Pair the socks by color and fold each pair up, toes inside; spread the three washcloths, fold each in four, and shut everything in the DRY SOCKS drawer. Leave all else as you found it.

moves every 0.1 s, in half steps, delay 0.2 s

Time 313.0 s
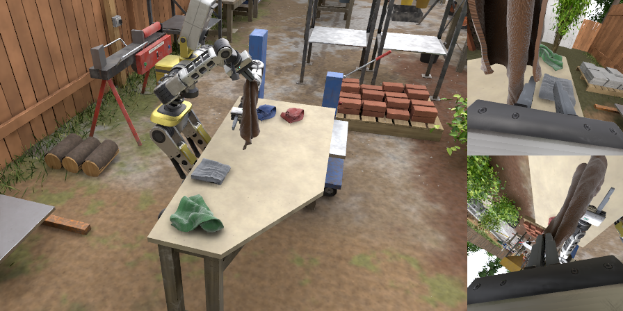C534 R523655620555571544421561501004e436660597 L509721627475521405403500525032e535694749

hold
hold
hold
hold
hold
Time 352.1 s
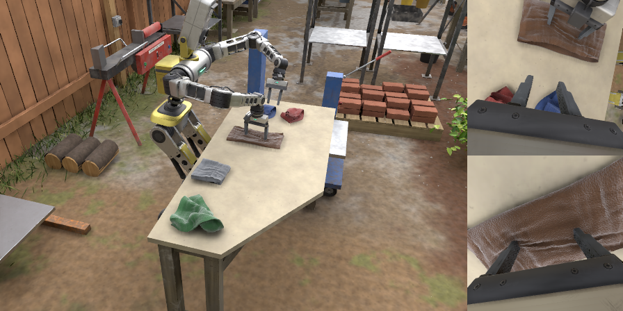C534 R534758673500600500411500545099e490679621 L558730712483591461405495529044e535668797

R500492500e502490503
hold
hold
hold
hold
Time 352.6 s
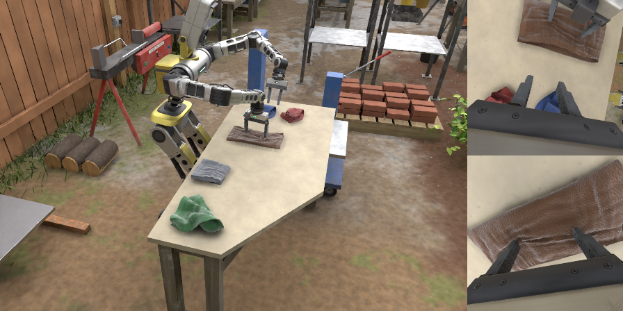C534 R534755673500600500411500546099e489676621 L558730712483591461405495529044e535667797

R514486493511496498494 L503506486501500502500
R530474483522490497500 L506516470501500504500
R550472467528488499500 L512528445501502504500
R564476458528486499494 L515538428
R566480455528488496500 L518544421502500503500
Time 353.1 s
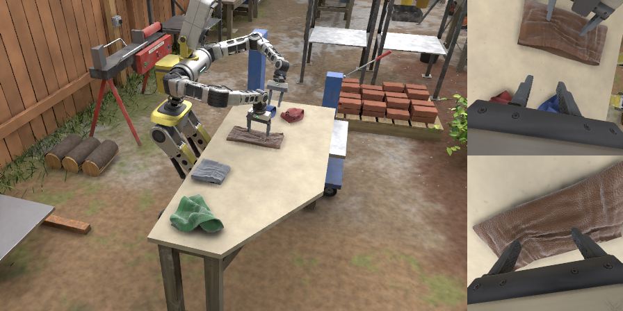C534 R538751671501599510409496542093e487677618 L559732707481590461405493530044e536669793

R560488456527488497494 L519544423
R555500459521490499500 L518544426499500503500e506534410
R548512464513492498494 L519546430e500536412
R540520466511494498500 L519546435501500502500e492542415
R535524470511496498494 L518544443501500502500e485542419
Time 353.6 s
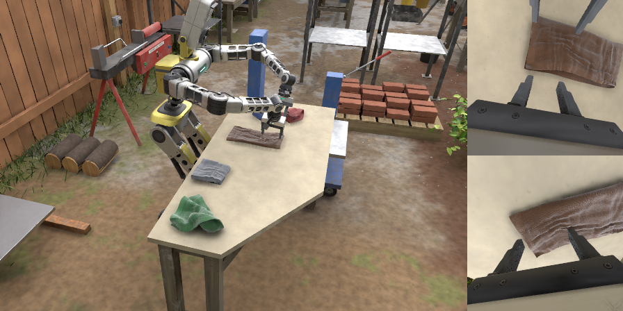C534 R554749659500595533405489530075e486684617 L564743687478590462405490530044e540677771

R523526480511496498500 L513542461
R511528491507496500494 L507542481500500500500
R505528497 L503536493
R503526501502500499494 L502530499
R500524500 L503524501
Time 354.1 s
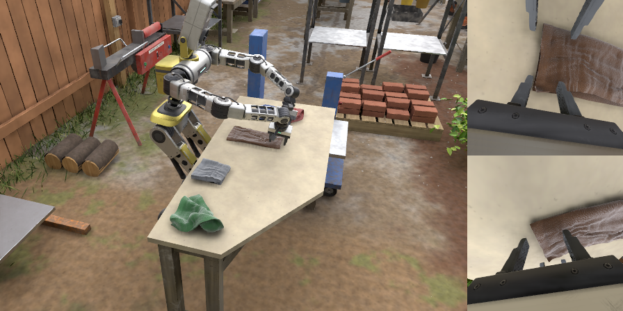C534 R560755654499591541404488526063e490691623 L567755676476590463406488531044e537688752

R500518500499500498494 L502518499500500500500
R500512500 L499512498
R500508500500500500494 L500506500
L500506500
hold
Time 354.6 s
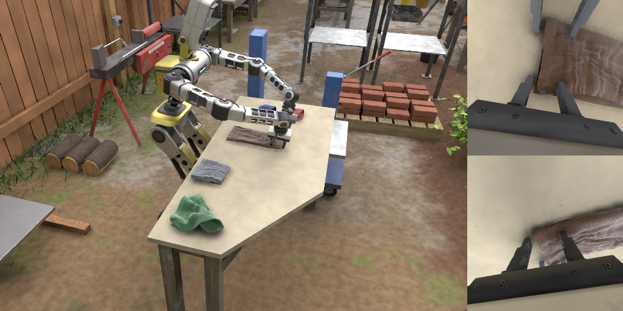C534 R561760654500591541404489525046e491694624 L567760676477590463406488531044e536692750

hold
R498504501500500500493 L496506501500500500493
R494504502 L494506502
R494504502498500501493 L494504502501500502493
R494504502 L492504503
R494504502500500500493 L494506502500500500493
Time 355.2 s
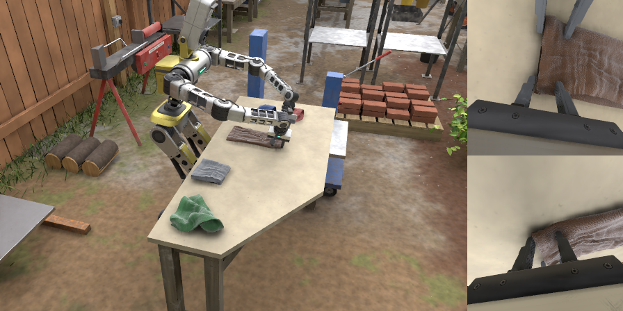C534 R560760654500591541404488525038e490694623 L567760676477590462406488531037e536692751

R493504500 L492506503
R494506502500500500493 L495506503500500500493
R494506502 L493506504
R494506502500500500493 L494508502502500499493
R491506501 L492506503
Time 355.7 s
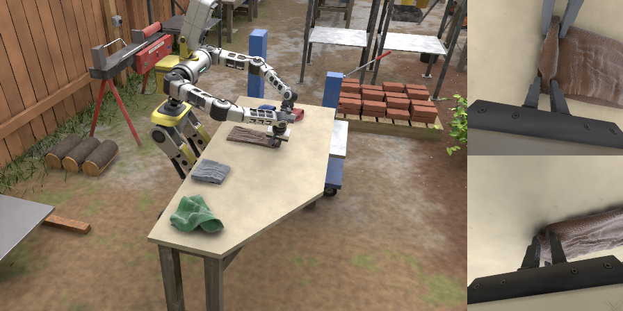C534 R559760654500591541404488526018e489694622 L565760677476590462406488531018e537691753

R493506500498500501495 L492508503501500502495
R493506500 L493508504501500502500
R494506502500500500497 L493508504500500500496
R494506502
R496506501499500503497 L497508502503500501497
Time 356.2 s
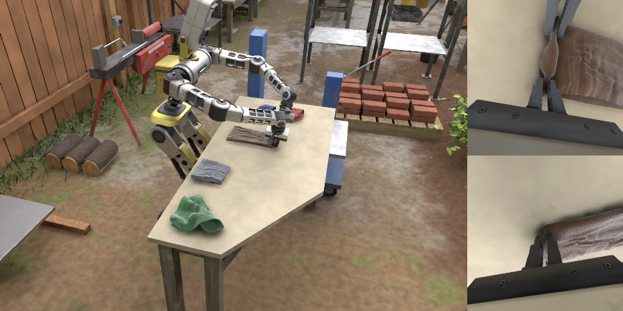C534 R557760655500591541404489526009e488693620 L564759677476590462406488531010e537690755

R497506499499500503500
hold
hold
R497500499 L497502502
R494490499499500498500 L495494503500500500500
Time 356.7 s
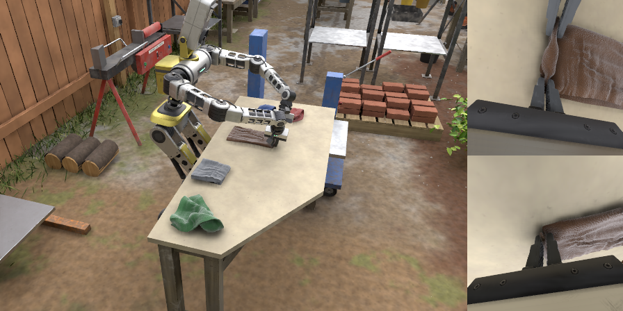C534 R557760655500591541404488526008e488693620 L563759677477590462405488530005e537690755

R489478502 L489480505501500497500e505472518
R486466504498502497500 L484468505499500496500
R480460506498502494500 L481460508499500496500
R473460506498502494500 L475460509498498494500
R465456509497502492500 L464456511497498492500
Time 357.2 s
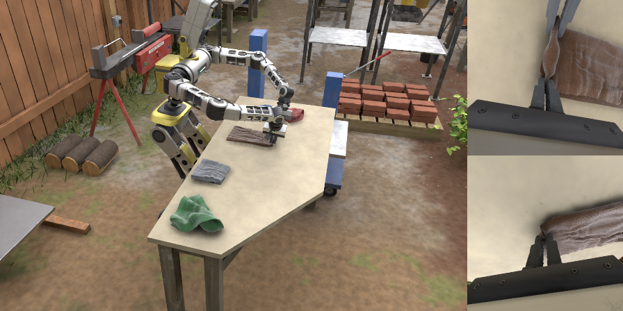C534 R554754656502592540404490527008e485690617 L561754678479590462405490530005e538685758

R458454513499502491500 L457456514497498492500e501448542
R452458515498502489500e455468465 L455458515496498491500e498444537
R450460516498502489500 L452460515496498491500
R449462517496502491500 L449462517498498489500
R446464516496502491500 L446466516498498489500
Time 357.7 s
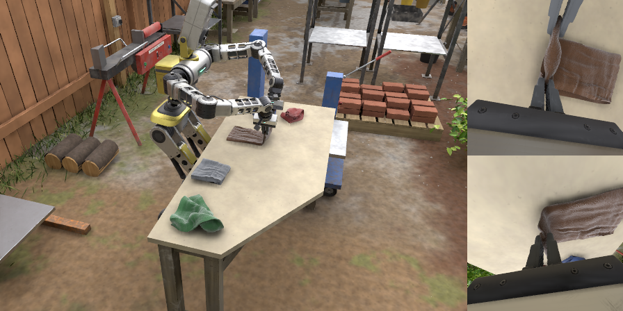C534 R543743659510592538404499528008e475683607 L550743681487590459404499529005e539673769

R443472516497502488500 L444472517497498488500
R444484517497502488500 L443484518497498488500e484446515
R443500518497502488500 L443500518497498488500e482448502
R440514518497502488500 L443514518497496488500
R442524517497502488500 L443524518497496488500
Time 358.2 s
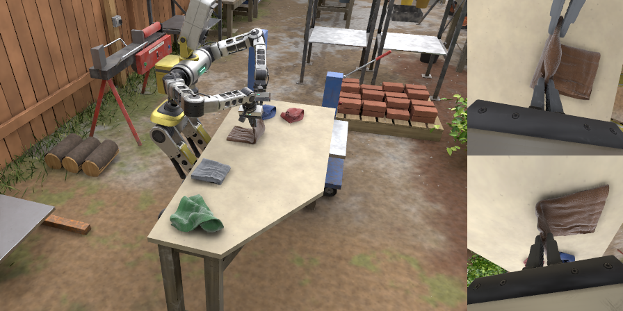C534 R529736663521592534405510530008e462678600 L535736686498590456404510526005e536659776

R444530517497502488497 L444530517497498488500e498496489
R450532516498502489500 L449532514498498489500e510522493
R454534513497502492500 L457534514497496492500e513532491
R460536512497502492500 L460536512497498492500
R463540510497502492500 L464538511496498491500
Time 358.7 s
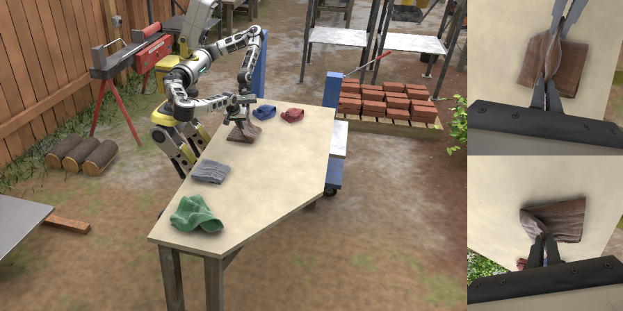C534 R514743668532589531408522532007e452681596 L521743690508588454405521524005e534654773

R469536508497502492500 L472534509497498492500
R474532508498500494500 L476530506498498494500
R478530507499500496500 L480528506498498494500
R482526505498502497500 L483526507498498494500
R488520503498502497500 L489520505
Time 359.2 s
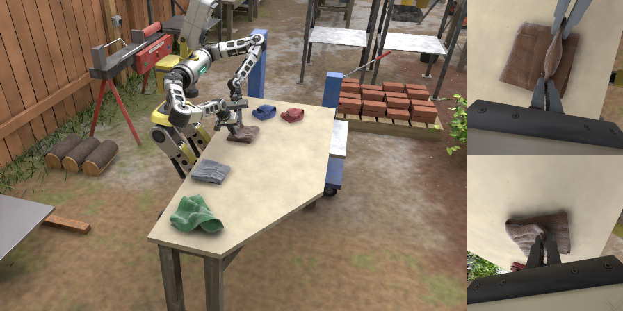C534 R505752671538588529410528532007e448686595 L512752693514587452406527521005e538665771

R494514502 L494514502
L498508501
L498504501
hold
L500502500
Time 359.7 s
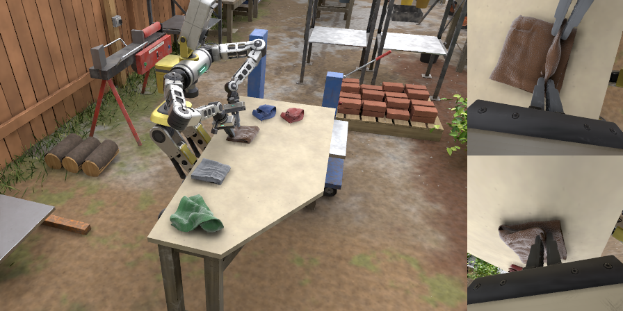C534 R503756671540587528411530533007e447689595 L510756693516586451407529521005e539671769

R500502500500500500523 L500502500500500500525
R497500499 L498502501501500502500
R494500502501498504500 L495500503502502503500
R488498503502498506500e503490501 L491496504503502505500
R484496505503498508500 L486496504503502508500
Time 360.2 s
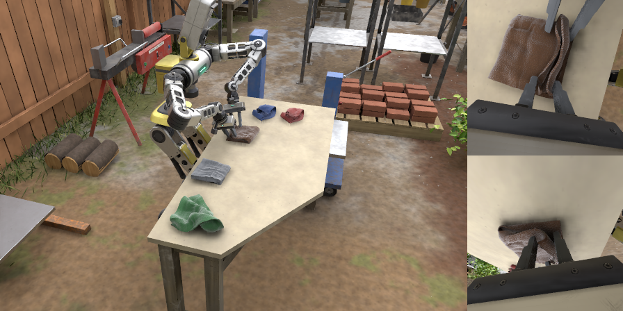C534 R503756671539587529410529533030e447689595 L509756694516586452406529521030e539672769

R480496506502498511500 L479498504502502511500
R478498507503498512500 L476498506503502512500e498486497
R472498509504496514500 L472498509504504514500
R469498508505496516500 L471498510505504516500
R472494509504496517500 L472494509505504516500
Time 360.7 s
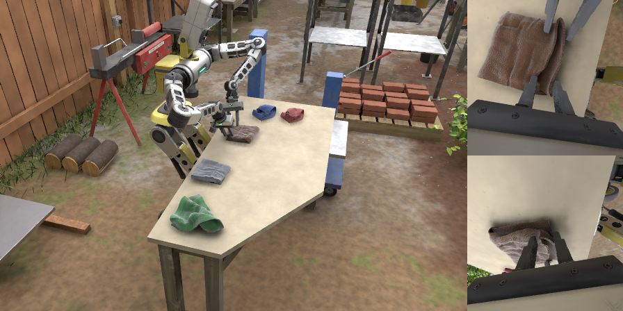C534 R498755673530590531407520532030e447687595 L505755695507588454405520524030e539669769

R475486509504498517500 L476486506505504516500
R481474508504498514500 L482474505504504514500
R489464502504498509500 L489462502502502511500
R502456499502498506500 L502456499502500506500
R512452497 L511454498502500503500
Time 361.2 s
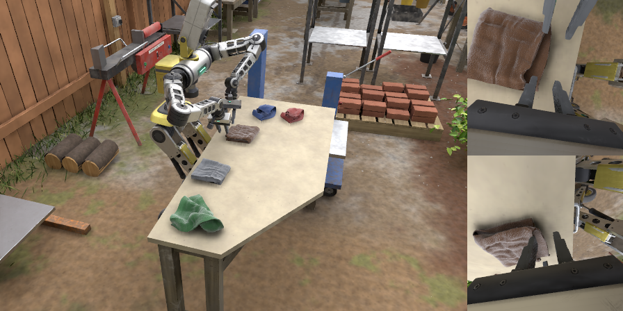C534 R491751675517592536405506530030e446685595 L498751697493590458404506527030e537663769

R518458495501500502500 L516458495
R517468496501500502500 L516466495e486468512
R511482498 L511482495e493482507
Le498492504
hold
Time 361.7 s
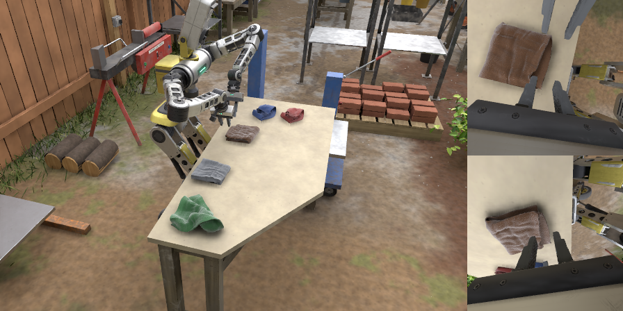C534 R494741674514592537404503529030e446680595 L501741696491591459404503528030e534652773

hold
R506500501497504502540e514490503 L511492517497502502500
R512500504493508504500 L525484531493502504500
R522500507490512507500 L539476549491500504500
R527500509488516508500 L546472556489500505500
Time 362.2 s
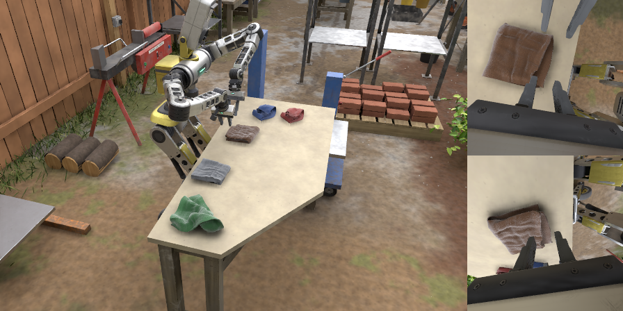C534 R495740674514593535405503531051e447679595 L503739698490590457404503528030e533651775

R530500509487518509500 L546470556487500506500
R533502510485518510500 L543472551487500506500
R537506512483520511500 L537476545489502505500
R543512515483522511500 L535480542491502504500e467532574
R547522517483522511500 L531482537492502503500
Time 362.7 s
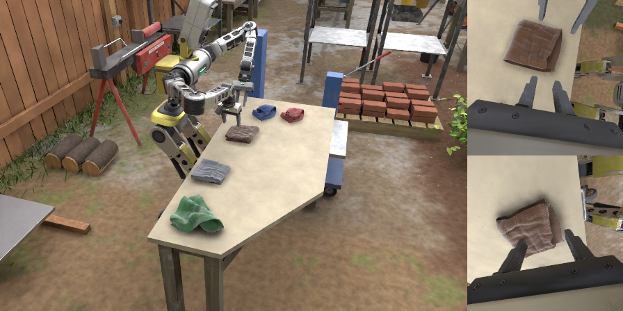C534 R503741676510597522411500545070e463676600 L514732712486584447404501528030e528657805

R546532515482522512500 L528482532492500503500
R539536513482522512500 L524484530492500503500
R530538509482522509500 L522486526492500503500
R517540503489514505500e531508530 L518490520
R504540499495506503500 L513492516497500502500
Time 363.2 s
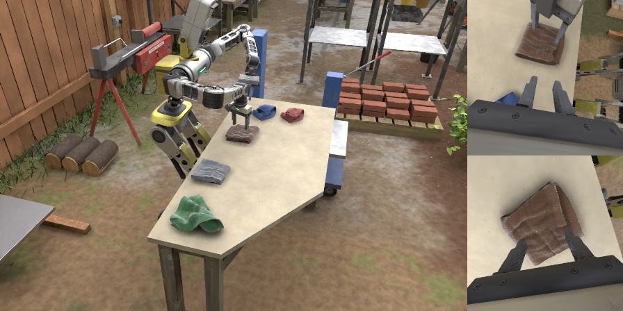C534 R514748680502600504422499562070e482675614 L522727721483579441404500528030e519665822

R499534498 L509494511
R498528501 L508496509498500501500
R500522500 L506496506
R500516500 L505496504
R500510500 L502498503497500499500
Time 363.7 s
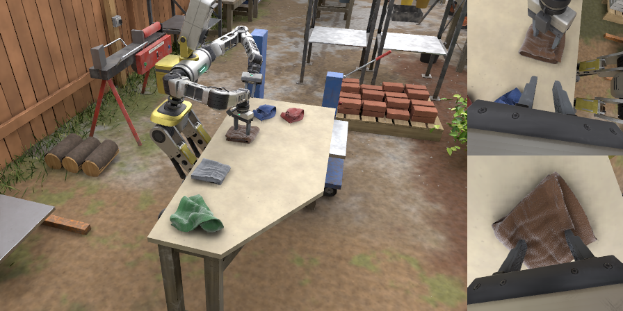C534 R515757681500600500425500566070e487679618 L525725725482577439404500528030e516668826

R500508500500500500497
R500506500500500500509 L500500500
hold
hold
hold
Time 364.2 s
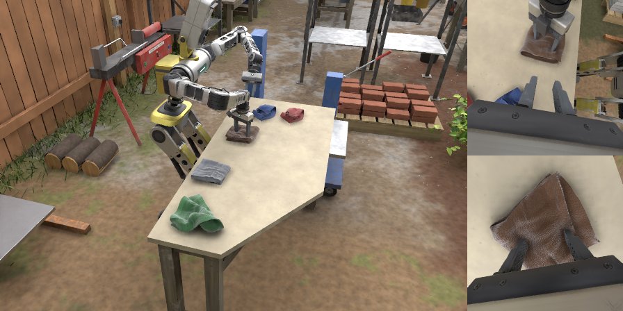C534 R516758681500600500425500566069e487680619 L525725725482576438404500528030e515669827

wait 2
R505506492500494500500
R508506483500486500500
R514506470500478500500
R517506460500472500500
R519506456500470500500
R519506456500470500500
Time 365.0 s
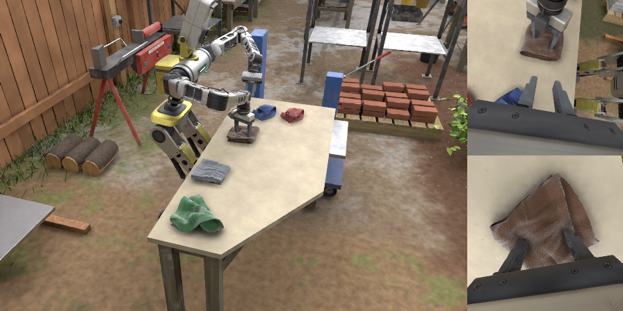C534 R517758678500600500419500559069e486680617 L525725726482576438404500528030e515669827

R519506456498470501500
R519506456498470501500
R516506456500468500500
R516506456500468500500
R516506456499470498500
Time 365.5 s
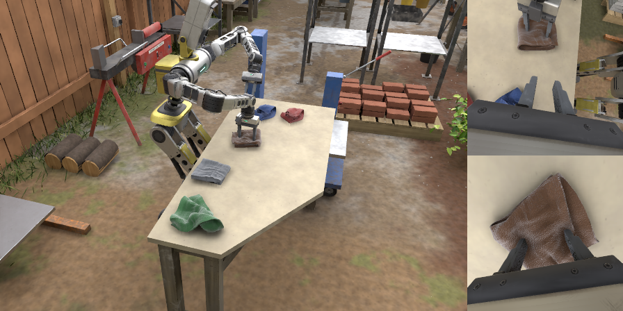C534 R522758667500600500406500535069e482680613 L525725725482576438404500528030e515669827

R518506455497470499500
R516506456498468501500
R516506456500468500500
R516506456500470500500
R516506456498470501500
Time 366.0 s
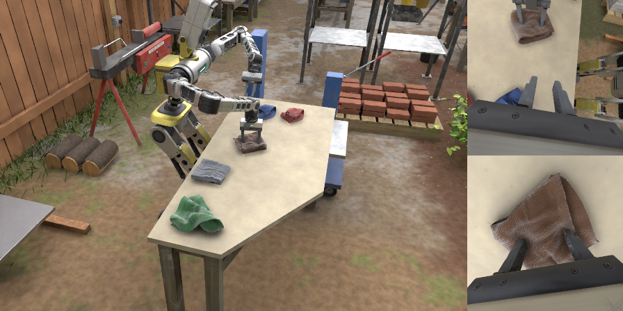C534 R527758657500600500400500507069e478680609 L525725725482576438404500528030e515669827

R515506454498470501500
R513506454500468500500
R510506453500468500500e487496492
R509506451500470500500
R508506447498470501500
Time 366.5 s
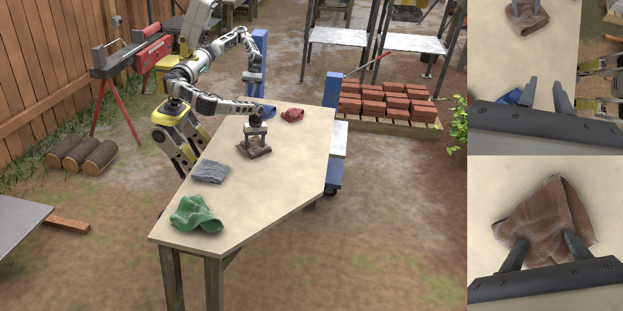C534 R531758646500600500402500479069e474680607 L525725726482576438404500528030e515669827

R508506442498470501500
R507506441500468500500
R506506439500468500500
R503506438500470500500
R501506435498470501500
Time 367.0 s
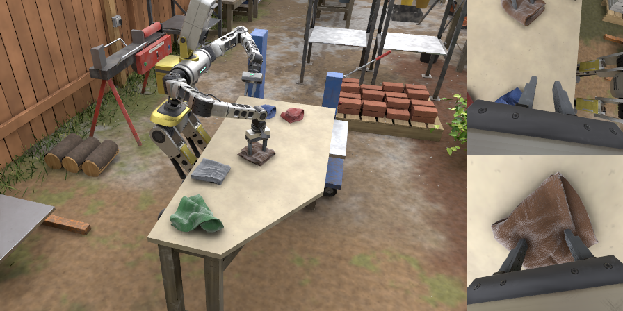C534 R533758633500600500412500453069e471680604 L525725726482576438404500528030e515670827

R498508435498470501500
R493508435500470500500
R491506434500476500500
R487506432498484501500
R484506432498488501500
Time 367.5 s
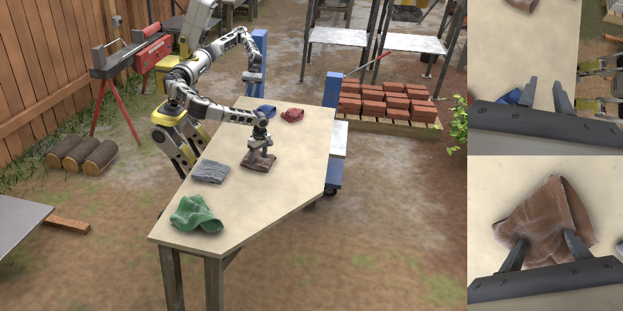C534 R534758617500600501428501431069e466682602 L525725726482576438404500528030e515670827

R481506431500490500500
R478508430500492500500
R477508429498492501500e479500490
R475506428498492501500e481500493
R472506428498492501500e480502492
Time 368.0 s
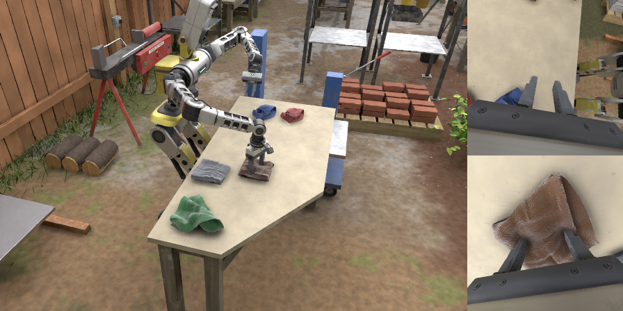C534 R530758600500600501436501423069e461683599 L525725726482576438404500528030e515670827

R475508440500492500500e484504494
R480506455
R488506474
R493508490498498501500
hold
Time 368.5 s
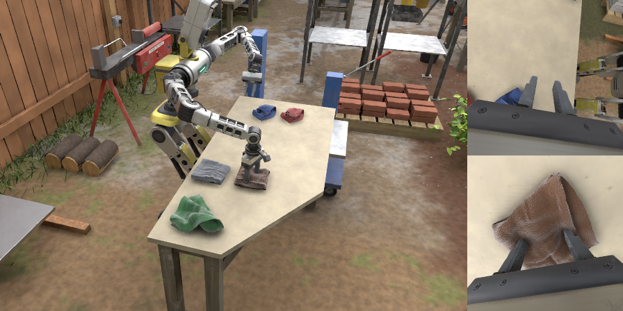C534 R525758584501600500441501419069e457683597 L525725726482576438404500528030e515669827

hold
R498494497
R496480498
R498464497
R497450495499502498500
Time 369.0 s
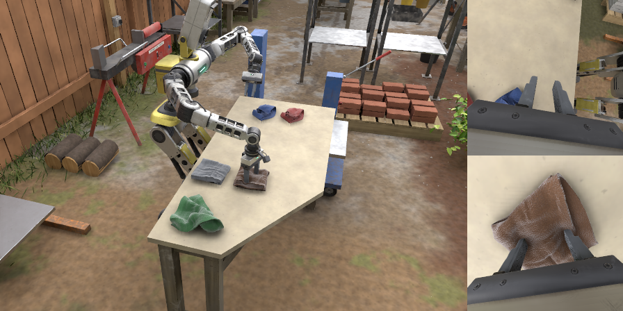C534 R524758583500600500442500418069e456682597 L525725725482576438404500528030e515669827

R486442483495502492500
R469440468490504488500
R450440449488506486500 L500500500
R439448440488506486500
R433466441488506486500
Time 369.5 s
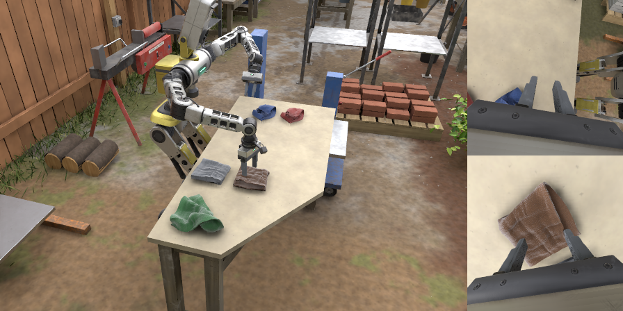C534 R521745579505600495441499420069e448678595 L525725725482576438404500528030e515669827

R433484446490504488500
R432494451490504488500
R432500454490504488500
R428504456490504488500
R425506458491504489500
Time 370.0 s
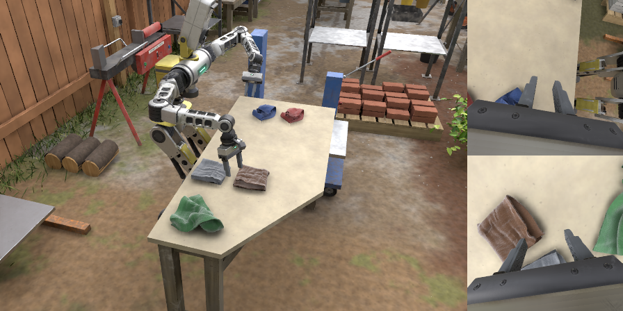C534 R503737564518597485437499423069e425680593 L526725725482576438404500528030e515669827

R420510462492506488500
R421512463492506488500e422526530
R433512470492504491500e437526527
R451510480494502494500e457520521
R473506489
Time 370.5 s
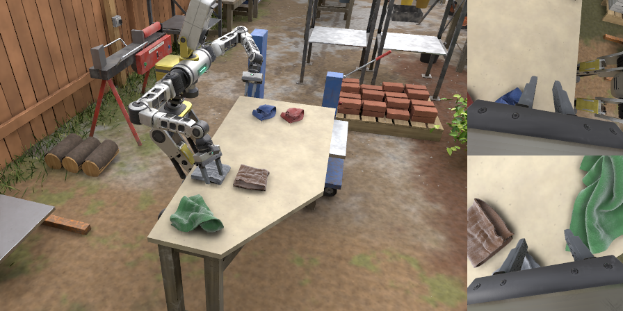C534 R483738553527593476433500426069e403686599 L526725725482576438404500528030e515669827

R492502495499500498500
hold
hold
R494508499505504504493
R490516495509510506500
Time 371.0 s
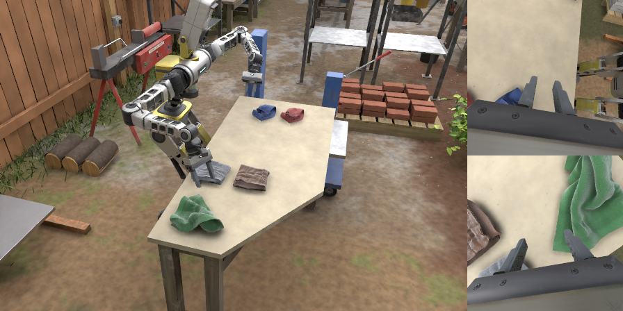C534 R476740550530591473433500426069e397688602 L526725725482576438404500528030e515669827

R484524494514516510493
R481528493519520514500
R481530496520520516493
R480530499520520516500
R479530501519520514493
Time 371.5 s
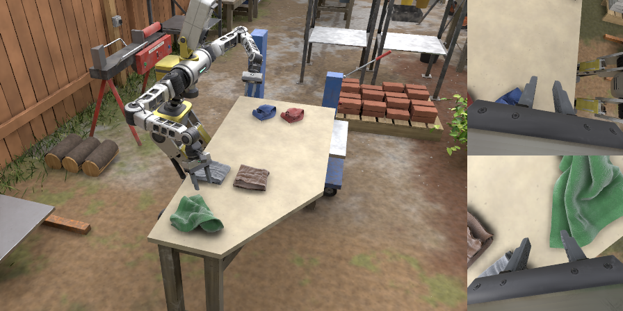C534 R473744549521596479425502434056e401687600 L526725725482576438404500528030e515669827

R482530505516520513500
R483530507514516510494
R484530508513514508500
R487528509511512510500
R491526508511510510500
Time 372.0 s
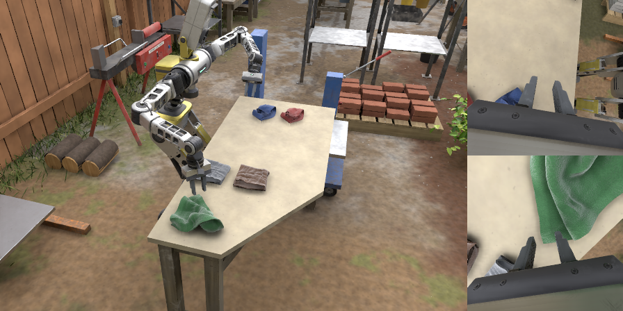C534 R468753550506600493414501448036e408685597 L526725725482576438404500528030e515669827

R494522506506506506500
R498518501
R500516500
R500516500
R500512500
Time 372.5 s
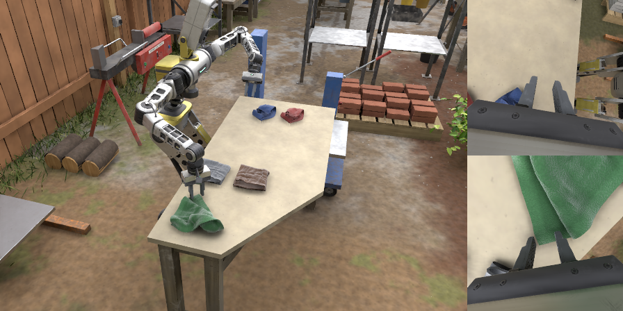C534 R466759551500600500411500455036e412684596 L526725725482576438404500528030e515669827

hold
R500506500
R500506500
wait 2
R500506500499500503494
R500506500497500507500
R500506500497500509500
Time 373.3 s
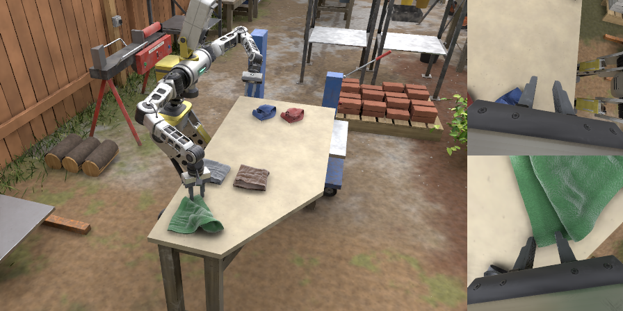C534 R466761551500600499411499455036e413684595 L526725726482576438404500528030e515669827

R500506500497500507494
R500504500498500504500
R500504500501500502494
hold
R501504502500500500494
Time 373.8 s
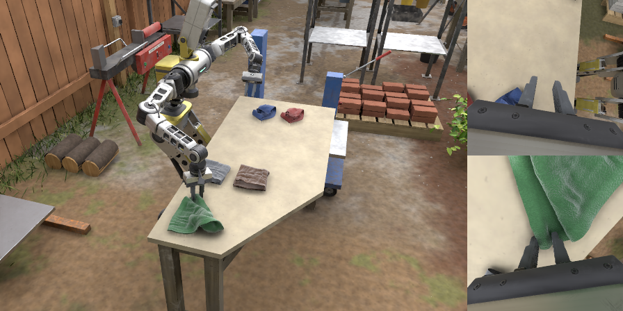C534 R465761551494600496411493456025e414684595 L526725726482576438404500528030e515669827

hold
R501506502502500499495
hold
R501506502502498499497
hold
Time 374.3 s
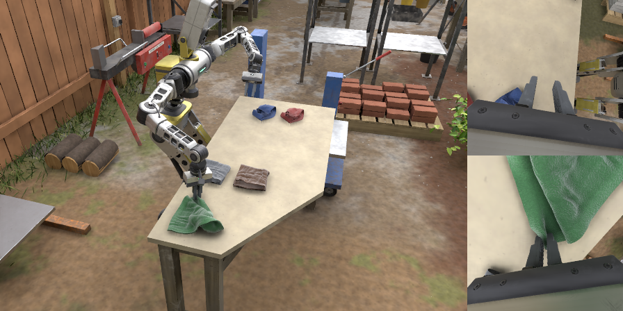C534 R465761551493600496411492456008e415684595 L526725726482576438404500528030e515669827

R500506500500500500500
hold
R500506500500500500497
R500504500 L500500500501500502506
R500496500501500497500
